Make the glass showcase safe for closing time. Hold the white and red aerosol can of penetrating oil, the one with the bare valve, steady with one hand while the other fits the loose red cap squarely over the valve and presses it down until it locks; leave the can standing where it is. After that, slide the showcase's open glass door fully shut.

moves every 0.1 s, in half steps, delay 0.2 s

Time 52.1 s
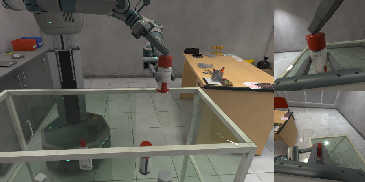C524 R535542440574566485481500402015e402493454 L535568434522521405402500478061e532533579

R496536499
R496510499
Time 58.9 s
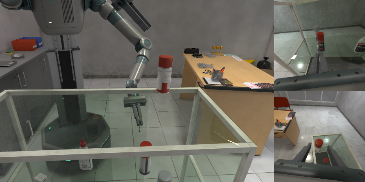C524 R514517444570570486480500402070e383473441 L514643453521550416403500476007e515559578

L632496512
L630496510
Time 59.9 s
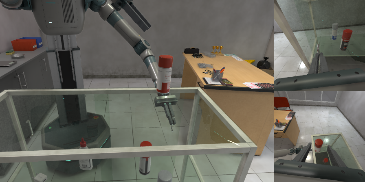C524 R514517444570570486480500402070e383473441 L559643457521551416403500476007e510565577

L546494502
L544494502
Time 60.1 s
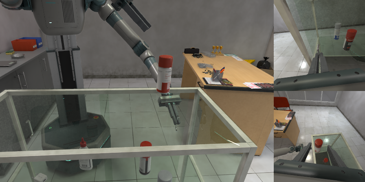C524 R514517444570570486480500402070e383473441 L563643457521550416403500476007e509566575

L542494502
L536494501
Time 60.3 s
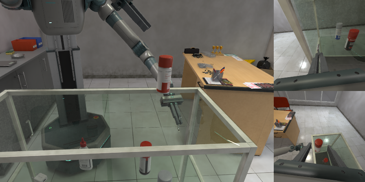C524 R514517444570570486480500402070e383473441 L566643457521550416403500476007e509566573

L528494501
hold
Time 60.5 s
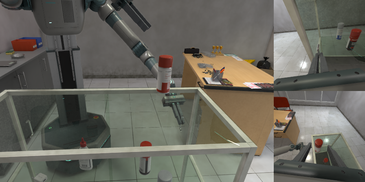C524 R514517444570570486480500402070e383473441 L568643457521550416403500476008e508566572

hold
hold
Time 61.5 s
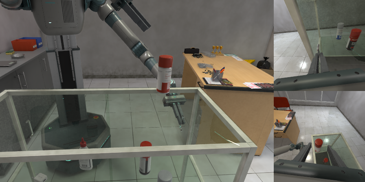C524 R514518444570570486480500402070e383473441 L570643458522550416403501475029e508566572

R489494502 L489492502
L490494519
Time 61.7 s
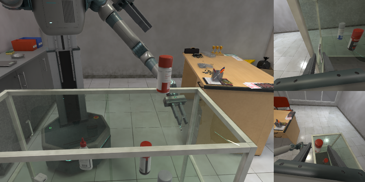C524 R515518444569571486480500402070e383473441 L569643457522550416403500475028e508567573

L493496539500500500510
L493492572
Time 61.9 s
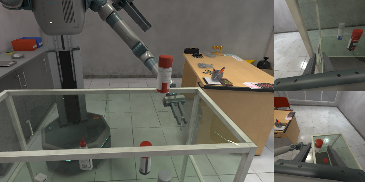C524 R514517444570570486480500402070e382472441 L568643457522550416403500475028e509566573

L492486596500500500531
L491476614
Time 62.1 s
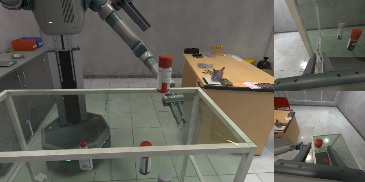C524 R514517444570570486480500402070e382472441 L568643460522550416403500474039e509566578

L489470616500502500509
L488470597
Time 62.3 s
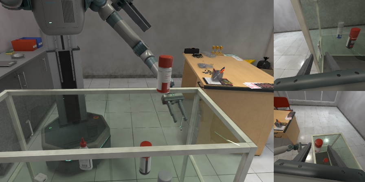C524 R514517444570570486480500402070e383472441 L568642466523550416403500474061e510566583

L489474573
L492482543498500500500
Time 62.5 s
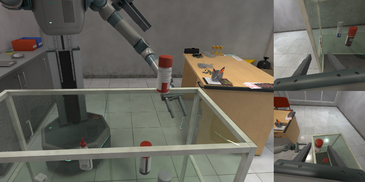C524 R514517444570570486480500402070e383473441 L567640477522550417403501474070e512562598

hold
hold
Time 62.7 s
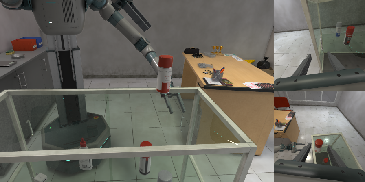C524 R514517444570570486480500402070e383473441 L566638483522550416403500475070e513561603

L497496504
hold
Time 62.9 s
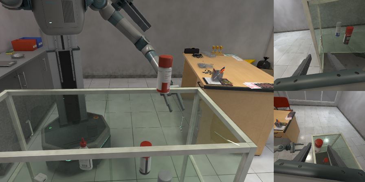C524 R514517444570570486480500402070e383473441 L566638484522550416403500475070e512561604

hold
hold
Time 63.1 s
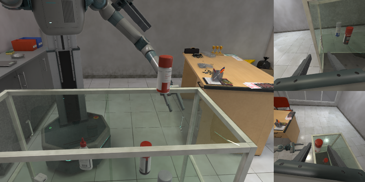C524 R514517444570570486480500402070e383473441 L566638484522550416403500475070e512561604

hold
hold
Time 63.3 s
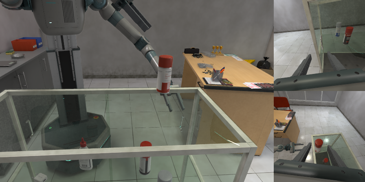C524 R514517444570570486480500402070e383473441 L566638485522550416403500475070e512561604

hold
hold
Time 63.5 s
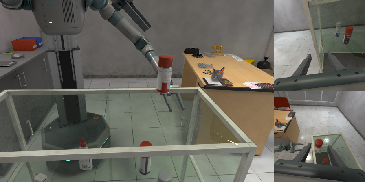C524 R514517444570570486480500402070e383473441 L566638485522550416403500475070e512561604

hold
hold
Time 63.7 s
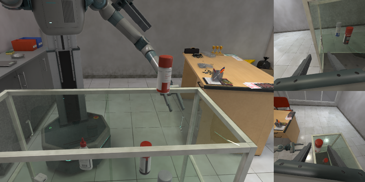C524 R514517444570570486480500402070e383473441 L566638485522550416403500475070e512561604

done
